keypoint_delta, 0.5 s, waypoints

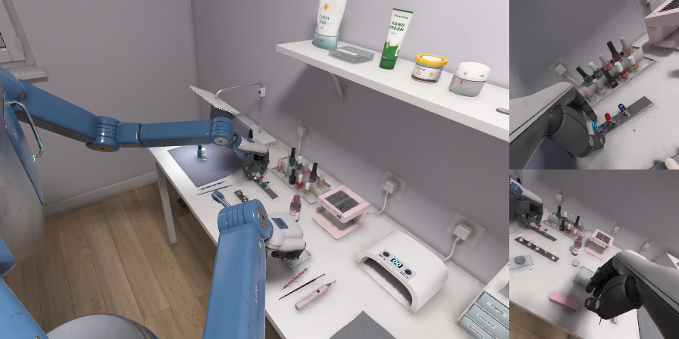R 60 661 532, -10 98 15, 82 0 57, 9, tips 22 51 177, 34 81 178, 9 81 178, -14 57 94, -30 56 85. L 30 749 1008, 7 100 6, -82 9 -56, 18, tips 21 -39 176, 21 -96 178, 9 -61 106, -14 -57 93, -31 -55 84. Camera 779, 2 59 81, 100 -3 0

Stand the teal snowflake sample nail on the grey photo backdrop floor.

R500500500504500502496500497t500500499i500500499m500500500r500500500l500500500 L499500501511499505493501492t500492500i500509500m500500500r500500500l501500500
